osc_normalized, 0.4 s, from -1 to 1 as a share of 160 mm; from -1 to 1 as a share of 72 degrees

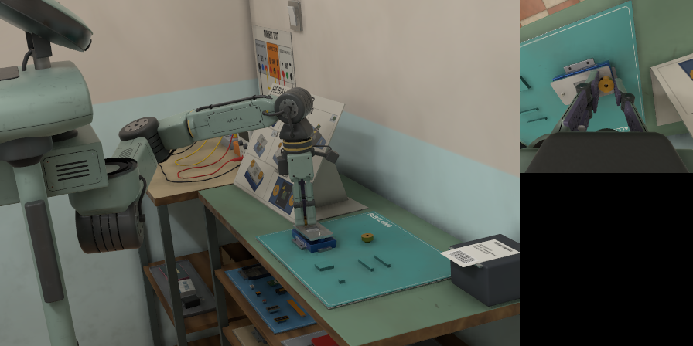R 654 136 57, 0 0 -100, 27 96 0, 24. Camera 111 -1446 638, 26 92 -27, 95 -30 -11

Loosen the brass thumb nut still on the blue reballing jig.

[-0.001, -0.001, -0.002, -0.001, 0.001, 0.200, 0.76]
